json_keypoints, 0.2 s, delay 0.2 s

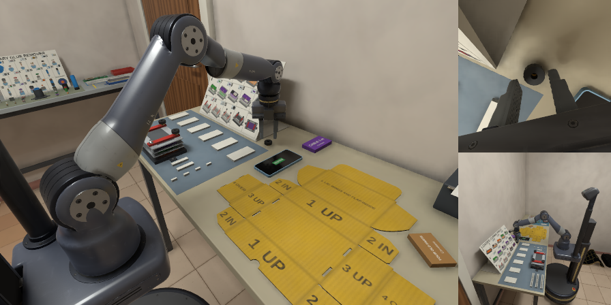R 648 85 41, 0 0 -100, 71 -70 0, 36. Base. Camera 94 -477 445, 48 71 -51, 80 -59 -7
{"arm": {"points": [648.4, 84.8, 160.9, 628.2, 104.4, 41.0, 668.0, 65.1, 40.9]}, "base": [0.0, 0.0, 0.000]}

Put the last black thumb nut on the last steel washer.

{"arm": {"points": [648.3, 84.3, 130.4, 628.2, 103.9, 10.4, 667.9, 64.6, 10.4]}, "base": [0.1, 0.0, 0.000]}
